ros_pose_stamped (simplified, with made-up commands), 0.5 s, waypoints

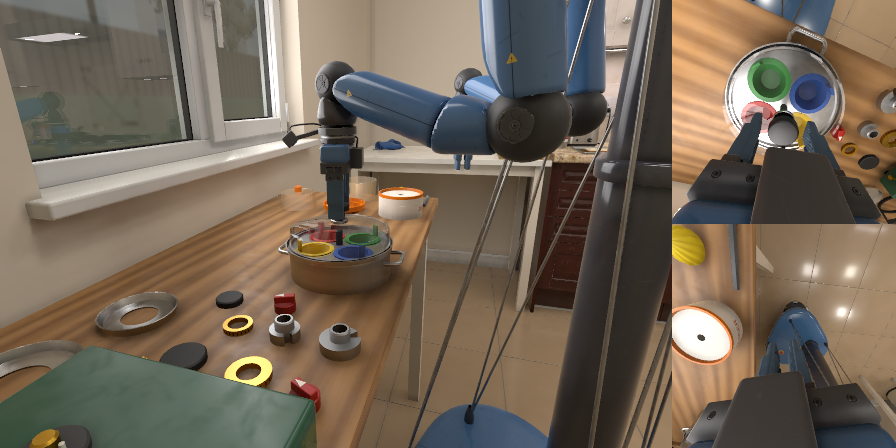R 288 -312 147, 0 0 -100, -80 -60 0, 17. L 320 213 134, 0 1 -100, -50 87 0, 60. Base. Camera -119 745 322, 61 -73 -30, -77 -64 -3
right_pose: {position: {x: 0.2884, y: -0.3123, z: 0.1474}, orientation: {x: -0.895, y: 0.445, z: -0.001, w: 0.001}}
right_gripper: {position: 0.0167}
left_pose: {position: {x: 0.3202, y: 0.2132, z: 0.1337}, orientation: {x: -0.257, y: 0.967, z: 0.002, w: 0.001}}
left_gripper: {position: 0.0599}
base: {forward: 0.0000, left: 0.0000, turn_left: 0.000}

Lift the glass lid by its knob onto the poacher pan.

right_pose: {position: {x: 0.2886, y: -0.3123, z: 0.1470}, orientation: {x: -0.895, y: 0.445, z: -0.001, w: 0.001}}
left_pose: {position: {x: 0.3884, y: 0.2754, z: 0.1625}, orientation: {x: -0.257, y: 0.967, z: 0.002, w: 0.000}}
base: {forward: 0.0000, left: -0.0001, turn_left: 0.000}
